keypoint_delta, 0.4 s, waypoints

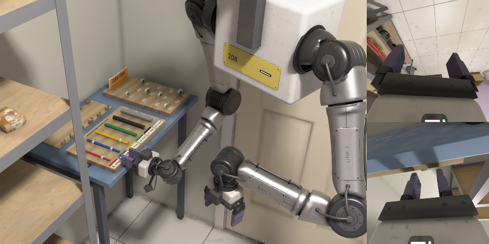R -180 1065 1316, -88 -1 48, -48 0 -88, 37. L 132 971 960, 0 100 0, 66 0 -75, 94. Base. Camera 1903, 1 57 82, 100 -2 0

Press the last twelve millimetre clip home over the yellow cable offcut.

R494501504500500499500500499 L500500500 B500500500
